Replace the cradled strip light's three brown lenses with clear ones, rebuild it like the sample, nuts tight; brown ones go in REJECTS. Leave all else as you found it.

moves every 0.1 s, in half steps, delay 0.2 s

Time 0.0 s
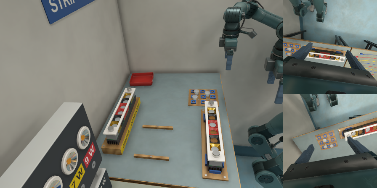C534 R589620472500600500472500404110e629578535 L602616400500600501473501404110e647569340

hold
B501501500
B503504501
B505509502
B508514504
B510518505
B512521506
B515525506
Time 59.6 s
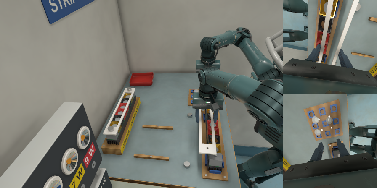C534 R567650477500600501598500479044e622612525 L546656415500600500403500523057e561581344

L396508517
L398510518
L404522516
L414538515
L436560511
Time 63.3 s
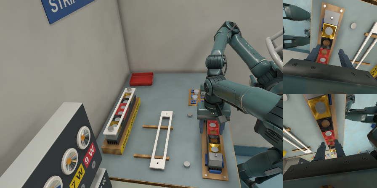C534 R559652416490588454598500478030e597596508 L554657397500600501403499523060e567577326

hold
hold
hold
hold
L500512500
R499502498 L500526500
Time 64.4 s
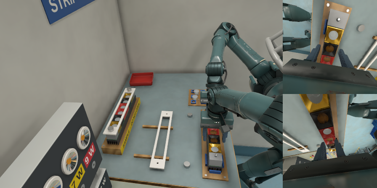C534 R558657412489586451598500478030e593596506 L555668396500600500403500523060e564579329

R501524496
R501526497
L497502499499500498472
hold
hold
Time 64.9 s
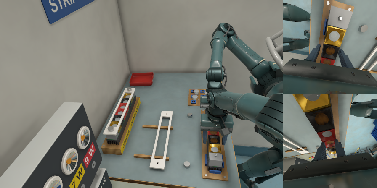C534 R557661410488586450598501478030e591597505 L556669396500600500403500523060e564579329

R501526497
hold
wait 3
L500492500
L500486500
L500480500
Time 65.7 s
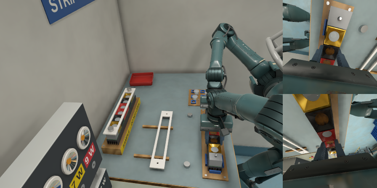C534 R557661410488586450598500478030e591597505 L555670396500600499403501523041e563579329

L500476500
hold
L496498499
hold
hold
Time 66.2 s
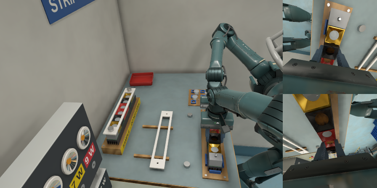C534 R557661410488586450598501478030e591597505 L556666397500600499403500523041e565579328

hold
hold
hold
L497502499
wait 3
L498492501
R501524497 L498480501
R501510497 L497462499
R501492496 L498448494
R497472480506500498500e500462468 L493454468
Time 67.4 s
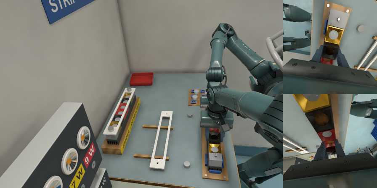C534 R557661410489586450598500478030e591597505 L555663396500600499403501522041e566578327

R492462463506500498516e500436443 L488470441
R487478443510500499500e489430417 L483488419
R484500436510500499500e479438401 L481500413500500500500
R488508445508500497500e482458417 L481504413
R492506465506500498500e490476446 L483504419
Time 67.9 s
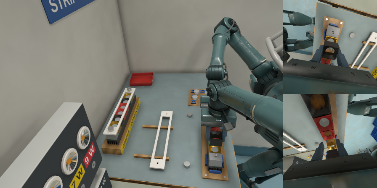C534 R556655403490589455598500478045e590586494 L552655385500600500403500522041e570579314

R497504486 L486502439
L491502461e506524462
R500500500 L496502482
hold
L500500500
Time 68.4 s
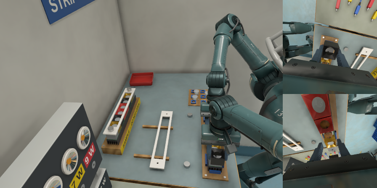C534 R554656395491591459598500478046e587580481 L548655367500600500403500522041e574587296

hold
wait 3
L501500502
hold
hold
hold
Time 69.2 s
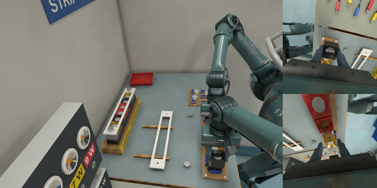C534 R554656394491591459598500478046e587580481 L548655367500600499402500522041e574586297

R500514500e503492490
R500528500e504486480
R502540499500502500500e501486472 L502500499
R500544500e498488469
R500536500
R500524500
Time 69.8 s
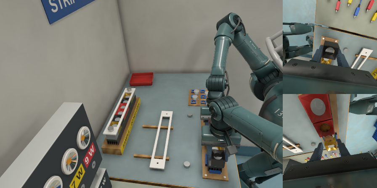C534 R554663394491591459597500477046e587577475 L548655367500600499403500522041e574586297

R500512500
hold
hold
R500500500500500500477
hold
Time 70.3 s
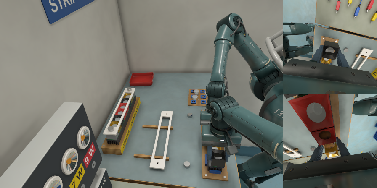C534 R554667394490591459597500477046e586577474 L548655367500600499403500522041e574586297

hold
hold
hold
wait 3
R500490500
R500478500
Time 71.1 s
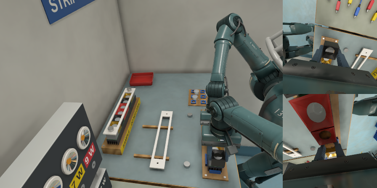C534 R554667394490591459597500477029e586577474 L548655367500600499403500522041e574586296

R498458501
R496444506501498504500
R484440533506480513500
R471448563514460523500
R460472588521444531500
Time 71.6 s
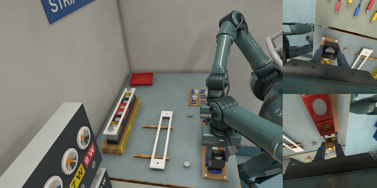C534 R552656397489591460598505483029e591576479 L549655366500600499403500522041e574586296

R454492600525432536500
R452502607529424536500
R452506607531420536500
R451510605532416533500
R452512607534414531500
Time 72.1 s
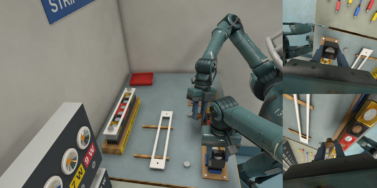C534 R541652423481594472582531548029e594586498 L548655367500600499403500522041e574586296

R452514607537416528500
R451512605536418526500
R451512605537420521500e513534532
R452514607539422521500e513528525
R454514607540424518500
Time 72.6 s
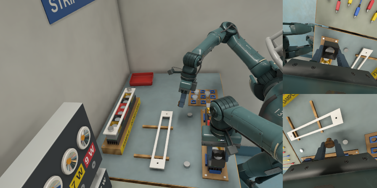C534 R528655452474595485516519597029e597598510 L548655367500600499403500522041e574586296

R454512607541426516500
R451512605542428511500
R451512605543428509500
R453512605545424508500
R454512607546422505500e503514508
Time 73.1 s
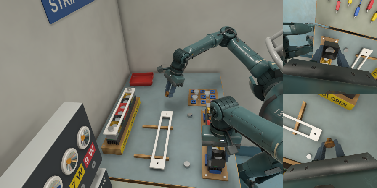C534 R516658478467594499456485588029e599605515 L548655367500600499403500522041e574586296

R453512605549420502500
R453510605551416500500
R453512605552414497500
R453512605553414495500
R453510603555416494500
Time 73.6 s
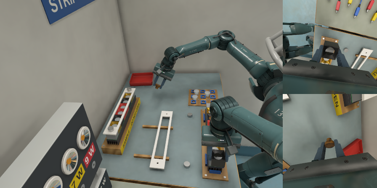C534 R502662510458590514411456513029e598611518 L548655367500600499403500522041e574586296

R451510603556420491500
R451510605556426489500
R452510601556432489500
R457508591550444491500
R463506576542458492500
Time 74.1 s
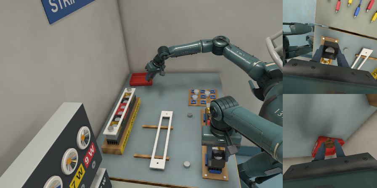C534 R490665538451583527428479434029e591618516 L548655367500600499403500522041e574586296

R474504553530472494500
R483502531518482496500
R490500514510492499500
hold
R499500498500500500500
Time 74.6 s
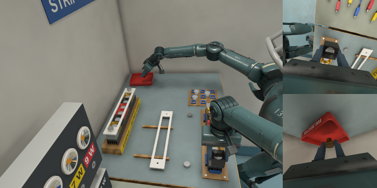C534 R484666552448578534445500416029e585622513 L548655367500600499403500522041e574586296

hold
hold
hold
R488508502503500508500
R480518503507500514500
R482534504506500513500e498506501
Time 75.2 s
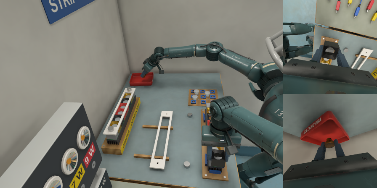C534 R483666552447577535445500416029e585622513 L548655367500600499403500522041e574586297

R490542501e495510498
R496534499501500502500
R500522500500500500510
R502508499
R502504499
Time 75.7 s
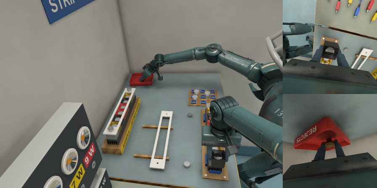C534 R480674552442572538445500416029e584625513 L548655367500600499403500522041e574586296

hold
hold
hold
R500480500
R501460497498504501500
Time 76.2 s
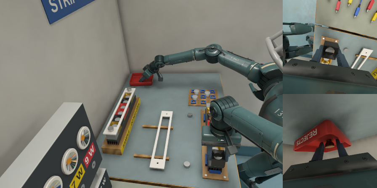C534 R480675552442572538445499416039e584625513 L548655367500600499403500522041e574586297

R518446483485518505500
R535450467467536509506
R551470457451552512500
R555492452442564516500e543490526
R558502448440576516500e542496524
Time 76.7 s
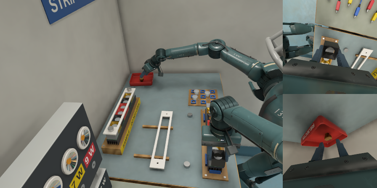C534 R485664547445576535432483429044e588620515 L548655367500600499403500522041e574586297

R558500448440586516500
R558500448441594518500
R558502448444598517500
R558502448448600516500
R558500448450600515500
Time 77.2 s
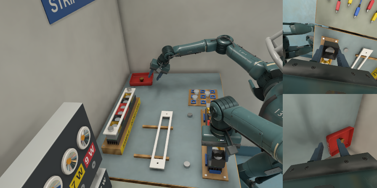C534 R503664532458586527416451523045e601617521 L548655367500600499403500522041e574586297

R560500448451598512500e526494508
R560502446455596509500e523494507
R560502446458594508500e522498507
R558500446460592507500e524500509
R558500448463592504500e522502507
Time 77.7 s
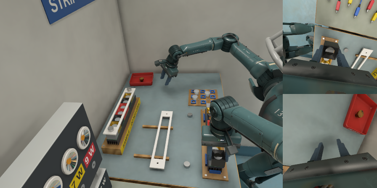C534 R519665518470593521477472593045e608616524 L548655367500600499403500522041e574586297

R558500448467592503500e519502506
R558500448470594500500e518500504
R558500446470594500500e516500503
R558500446474596498500e516500503
R558500448477598495500e514498504
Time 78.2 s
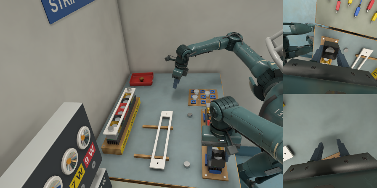C534 R535665504482598511558501581045e614617525 L548655367500600499403500522041e574586297

R558500448478600493500e511498502
R557500449480598492500e511496501
R552500455487588492500
R544498462490574491500
R531498473494554494500
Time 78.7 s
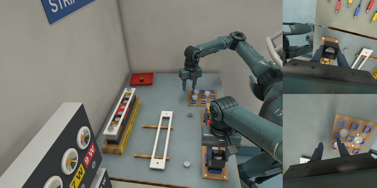C534 R549665491494600503599506513045e617616526 L548655367500600499403500522041e574586297

R518500483496534495500
R508500493497516497500
hold
hold
R500500500500500500500
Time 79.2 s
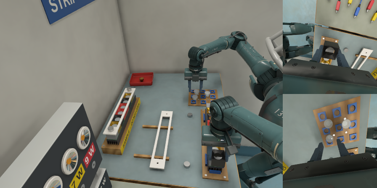C534 R555664486500600500597500477045e618616526 L548655367500600499403500522041e574586297

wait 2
R500516500
R500532500
R500546500
R498550501
R500542500
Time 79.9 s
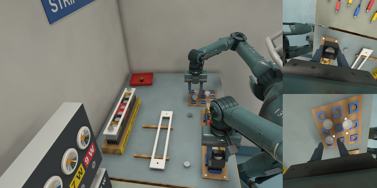C534 R555670486500600500597500477045e618618527 L548655367500600499403500522041e574586297

R500528500
hold
R500504500
hold
hold
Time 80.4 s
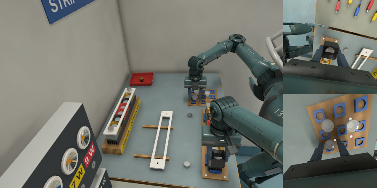C534 R555677486500600500597500477045e618620527 L548655367500600499403500522041e574586296

R500498500500500500478
hold
hold
hold
hold
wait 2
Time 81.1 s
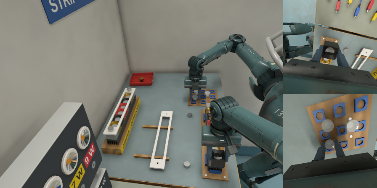C534 R555677486500600500597500477029e618620527 L548655367500600499403500522041e574586297

hold
R500482500
R501460497
R507436483e497470491
R515426463
R526432438
R534448419
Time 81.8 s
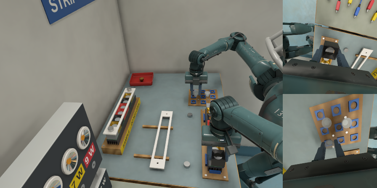C534 R556667483499600500597501477029e618617526 L548655367500600499403500522041e574586297

R537458409
R534462406
R521470400e457436455
R506480394e445432443
R491492393e435440433
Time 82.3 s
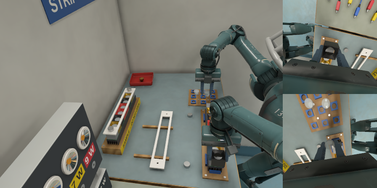C534 R565653458500600501597501477029e609602518 L548655367500600499403500522041e574586297

R482498392e431450426
R478502391e430456418
R478502391e441452408
R478502391497498499500e460440395
R478500391e479436383
